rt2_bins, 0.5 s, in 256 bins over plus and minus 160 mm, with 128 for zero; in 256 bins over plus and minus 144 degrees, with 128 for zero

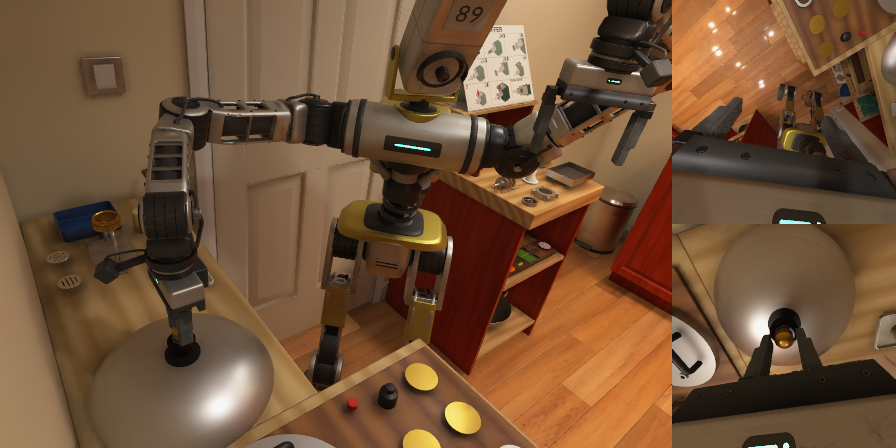R 537 -324 120, 0 0 -100, -71 -71 0, 33. L 335 226 431, 0 0 -100, 0 -100 0, 110. Base. Camera 1012 -55 656, -84 -8 -53, -16 98 10

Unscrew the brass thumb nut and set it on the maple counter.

0 128 128 129 128 128 71 179 128 128 128 128 128 128 0 128 128 128
